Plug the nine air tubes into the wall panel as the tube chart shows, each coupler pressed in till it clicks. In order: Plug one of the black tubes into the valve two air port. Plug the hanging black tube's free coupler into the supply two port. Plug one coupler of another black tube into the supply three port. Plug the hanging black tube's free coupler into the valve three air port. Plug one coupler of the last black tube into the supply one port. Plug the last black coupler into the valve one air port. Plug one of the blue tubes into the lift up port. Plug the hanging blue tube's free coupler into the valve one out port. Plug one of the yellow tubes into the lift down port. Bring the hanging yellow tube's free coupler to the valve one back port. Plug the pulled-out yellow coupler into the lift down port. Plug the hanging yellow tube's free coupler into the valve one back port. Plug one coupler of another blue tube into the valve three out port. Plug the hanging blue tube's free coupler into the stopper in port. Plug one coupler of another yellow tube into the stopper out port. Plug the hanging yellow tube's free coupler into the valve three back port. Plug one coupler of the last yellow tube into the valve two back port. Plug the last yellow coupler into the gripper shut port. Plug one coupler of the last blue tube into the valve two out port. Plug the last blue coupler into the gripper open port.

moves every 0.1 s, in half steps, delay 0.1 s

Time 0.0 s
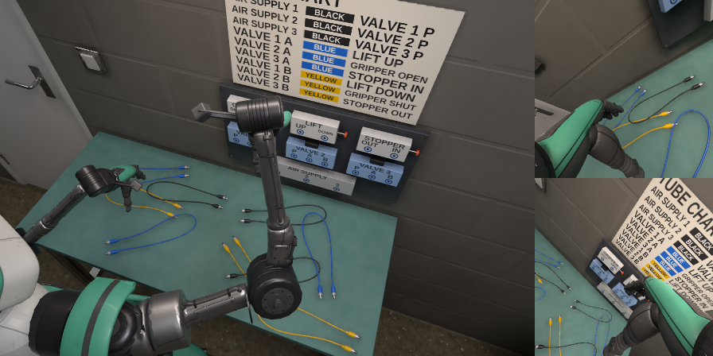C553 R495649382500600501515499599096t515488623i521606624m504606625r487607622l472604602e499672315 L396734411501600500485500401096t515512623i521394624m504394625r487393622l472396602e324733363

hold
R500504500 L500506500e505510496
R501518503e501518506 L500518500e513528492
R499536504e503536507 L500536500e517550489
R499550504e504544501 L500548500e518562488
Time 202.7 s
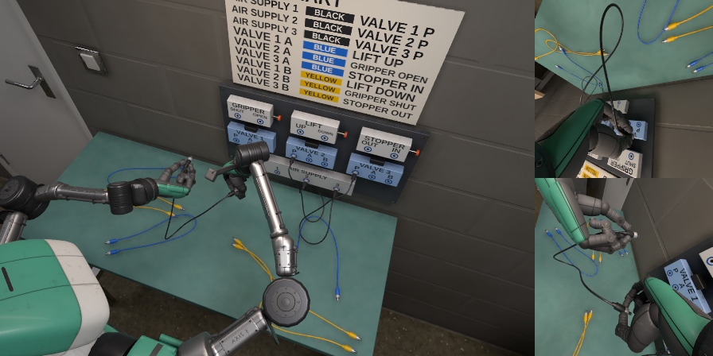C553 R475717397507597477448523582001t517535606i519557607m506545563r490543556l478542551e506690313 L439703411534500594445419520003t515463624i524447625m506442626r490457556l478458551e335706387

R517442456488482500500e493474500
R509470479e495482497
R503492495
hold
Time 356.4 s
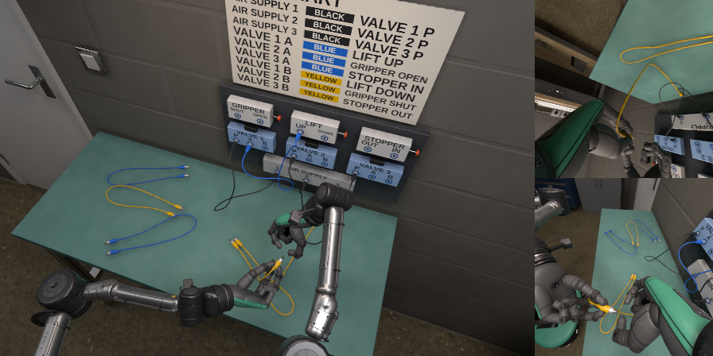C553 R508715351490587451431530566013t518527606i518566608m506544574r490540566l478539560e512689284 L499717341568490573451420534002t515464624i524449626m506443626r489457556l478458551e377718327

hold
R500498500
hold
hold
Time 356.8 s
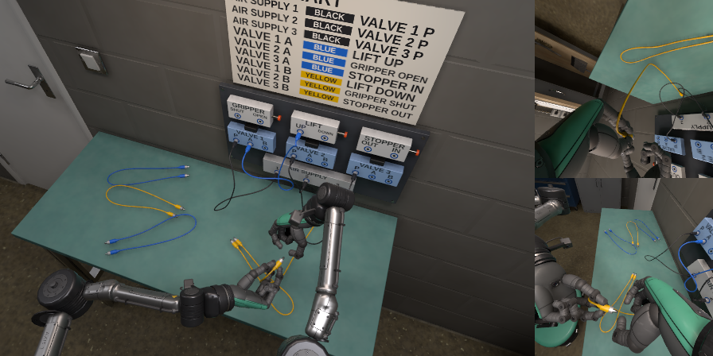C553 R508715351491587451431530566013t518527606i518566608m506544574r490540566l478539560e512689284 L500717341568490573451420534002t515464624i524449626m506443626r489457556l478458551e377718327

R510498495504498498500
R529498488509496497500
R543496482514496497500
R552502479517496497500e579504459
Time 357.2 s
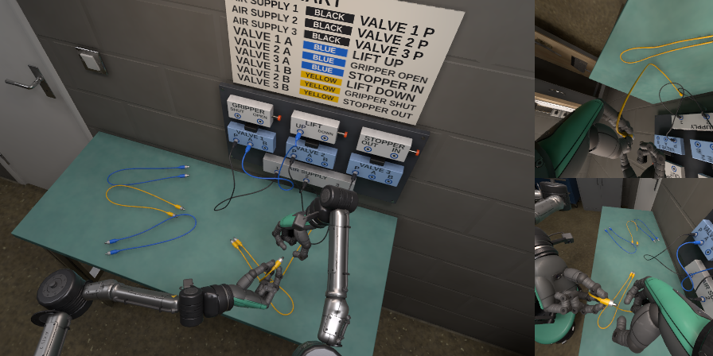C553 R512715350493589455431529566013t518527606i518566608m506544574r490540566l478539560e519689281 L500717341568490573451420534002t515464624i524449626m506443626r489457556l478458551e377718327

R571516479525492495500e585508446
R587534483530490494500 L500492493
R593550489533490493500 L500476478500502500500
R590560494533490493500 L500458464499504502500
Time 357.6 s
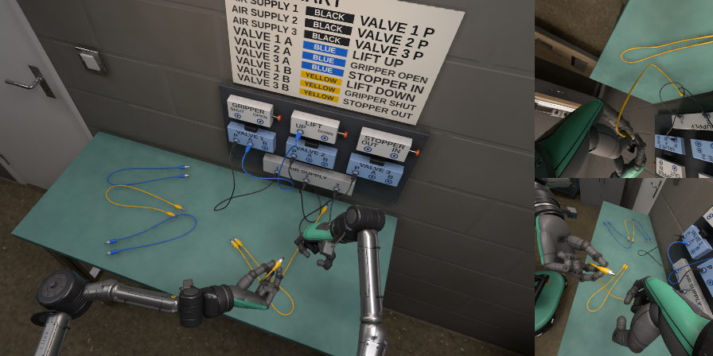C553 R528720347500596472428519566013t518527606i518566608m506544574r490540566l478539560e536692270 L500716340568490572451420534002t515464624i524449626m506443626r489457556l478458551e377718327

R586562496533490493500 L499446454498504503500
R586562496534490491500 L501438448498504503500
R588562497534490491500 L502436446496506502500
R584560495532490492500e532532451 L508434451496506502500
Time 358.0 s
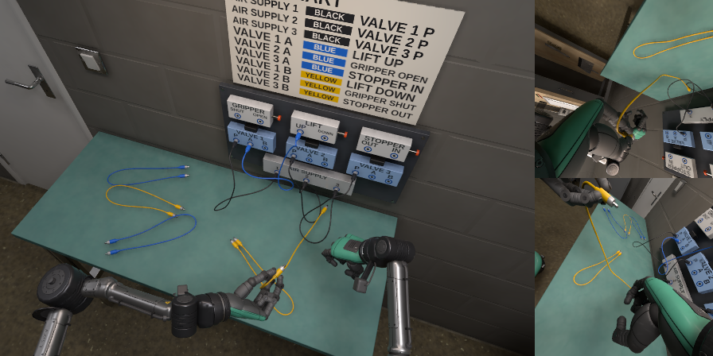C553 R547733347508600497424508564013t518527606i518566608m506544574r490540566l478539560e548701258 L500704330571492570454419537002t515464624i524449626m506443626r489457556l478458551e380712328

R574552496528492494500e523526460 L520432458498506503500
R554540497520494494500 L528430468498506503500
R529520500 L535430472496506502500
R507504500504500498500 L535432475496504502500
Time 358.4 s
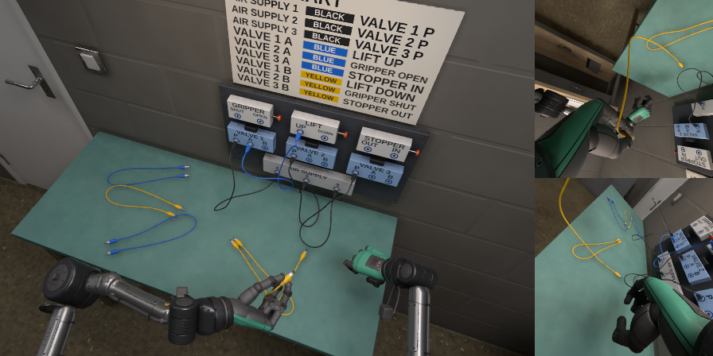C553 R562744347512598515421501561013t518527606i518566608m506544574r490540566l478539560e553707250 L504690321574495567458419541002t515464624i524449625m506443626r489457556l478458551e388703327

L535430475499506502500
R498500499500500500500 L535430475499506502500
L537432476498506503500
L534436477496504502500
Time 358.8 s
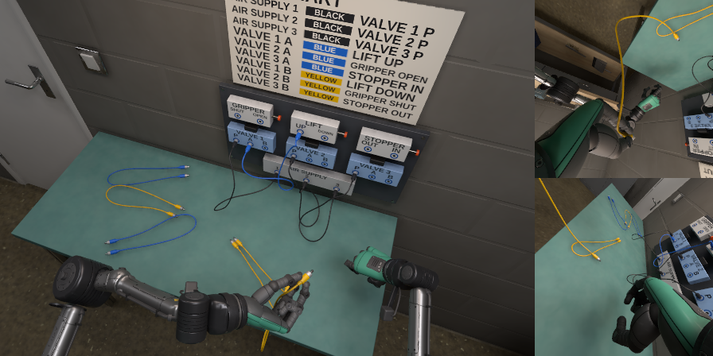C553 R562744347513598516421501561013t518527606i518566608m506544574r490540566l478539560e554707249 L512676316577498564461419544002t515464624i524449625m506443626r489457556l478458551e399693325

L526450481497504501500
L515468488
L508482495500502500500
L504490498
